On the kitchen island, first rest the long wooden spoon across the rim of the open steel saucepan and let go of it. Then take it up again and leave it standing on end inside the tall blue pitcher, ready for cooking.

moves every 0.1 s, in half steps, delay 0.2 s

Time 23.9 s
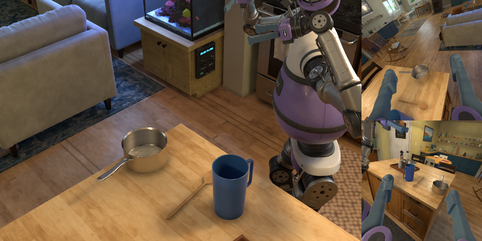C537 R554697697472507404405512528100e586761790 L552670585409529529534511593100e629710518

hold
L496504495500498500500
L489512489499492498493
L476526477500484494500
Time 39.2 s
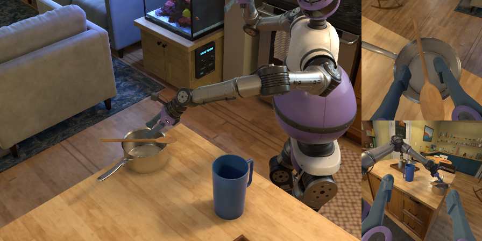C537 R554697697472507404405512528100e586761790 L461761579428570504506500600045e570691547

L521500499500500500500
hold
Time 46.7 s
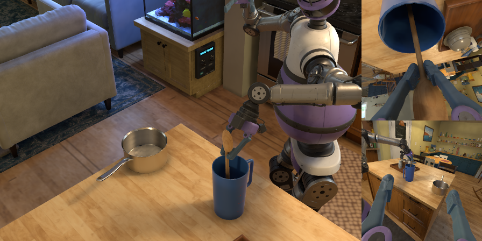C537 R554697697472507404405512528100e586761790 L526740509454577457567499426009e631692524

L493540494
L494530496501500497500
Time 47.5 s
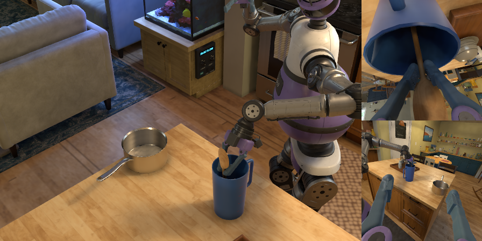C537 R554697697472507404405512528100e586761790 L524751507456580459567499426009e627696522

L500500500500500500515
hold
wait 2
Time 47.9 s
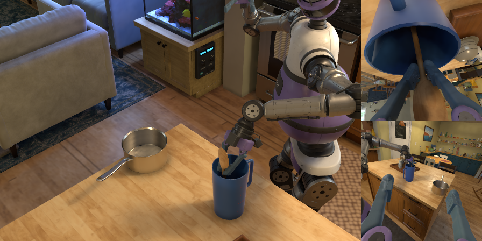C537 R554697697472507404405512528100e586761790 L524751507456580459567499426012e627696522

L503496503
L509490507
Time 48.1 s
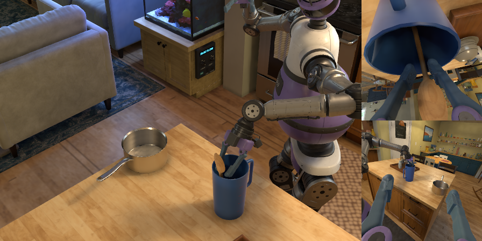C537 R554697697472507404405512528100e586761790 L524751507456580459567499426024e627696522

L519478516
L530464527
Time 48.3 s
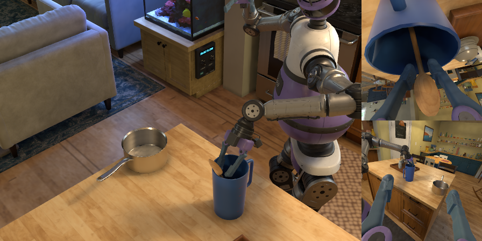C537 R554697697472507404405512528100e586761790 L524751507456580459567499426024e628695523

L537450535498500501522
L543440541495500504500
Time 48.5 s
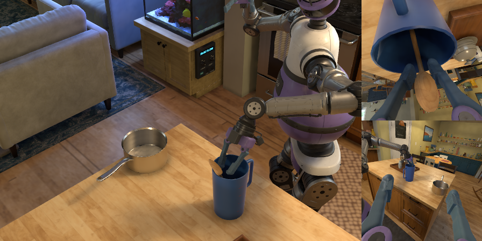C537 R554697697472507404405512528100e586761790 L527748509456580459567499426024e631692524

L546434542493500509540
L548432542491500510530
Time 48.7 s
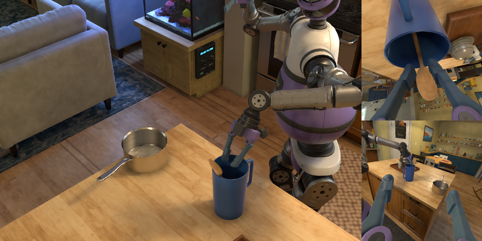C537 R554697697472507404405512528100e586761790 L531742514455579458567499426032e637688527

L545436541492500507529
L539444536492500507500
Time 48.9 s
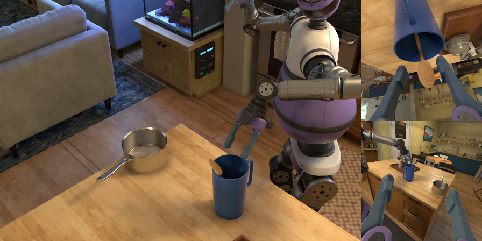C537 R554697697472507404405512528100e586761790 L538732520451575455567499426073e643685530

L528456528494500507512
L517472517498500505500
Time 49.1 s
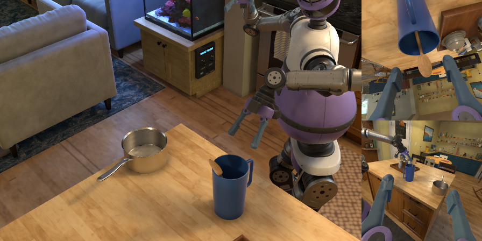C537 R554697697472507404405512528100e586761790 L541727523450573453567499426093e649683533

L510486509499500503500
L503494503
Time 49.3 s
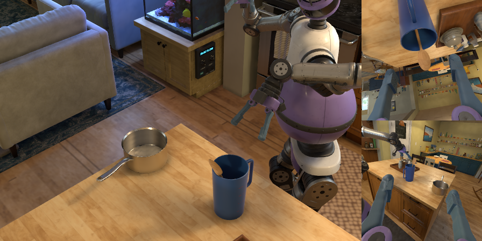C537 R554697697472507404405512528100e586761790 L544723526448570452567499426100e652683535

hold
hold
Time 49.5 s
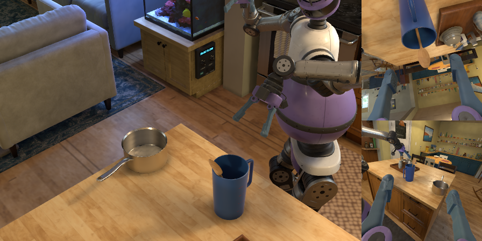C537 R554697697472507404405512528100e586761790 L545722526447570451567499426100e652683535

hold
hold
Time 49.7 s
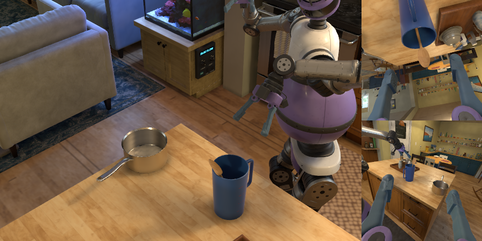C537 R554697697472507404405512528100e586761790 L545722526447570451567499426100e652682535

hold
hold
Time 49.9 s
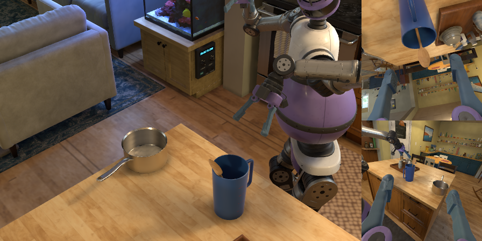C537 R554697697472507404405512528100e586761790 L545722526447570451567499426100e652682535

hold
hold
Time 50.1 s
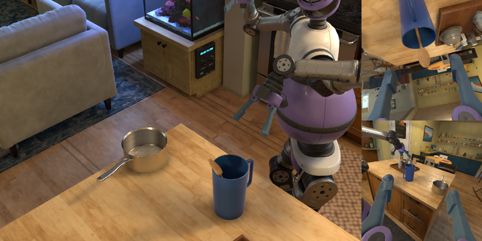C537 R554697697472507404405512528100e586761790 L545722526447570451567499426100e652682535

hold
hold
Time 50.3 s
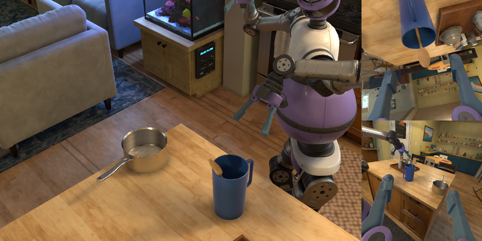C537 R554697697472507404405512528100e586761790 L545722526447570451567499426100e652682535

done
